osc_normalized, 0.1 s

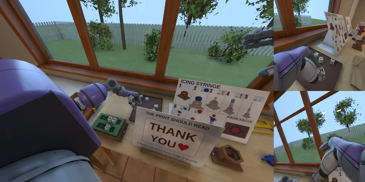R 428 -34 492, -11 85 -52, 89 32 33, 96, tips 15 -12 123, 21 106 124, 4 106 125, -13 107 122. L 408 283 89, -18 -59 -79, -95 30 0, 9, tips 15 -29 124, 15 -62 125, 6 -45 63, -10 -42 56. Base. Camera 99 51 559, 60 46 -65, 61 -79 0

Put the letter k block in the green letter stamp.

[0.000, 0.000, 0.000, 0.000, 0.000, 0.000, -1.00, 0.000, 0.000, 0.000, 0.000, 0.000, 0.000, 0.000, 0.000, 0.000, 0.000, 0.000, 0.000, -0.058, 0.073, 0.046, 0.018, -0.024, 0.067, 1.00, 0.000, 0.000, 0.000, 0.000, 0.000, 0.000, 0.000, 0.000, 0.000, 0.000, 0.000, 0.000, 0.000, 0.000, 0.000]
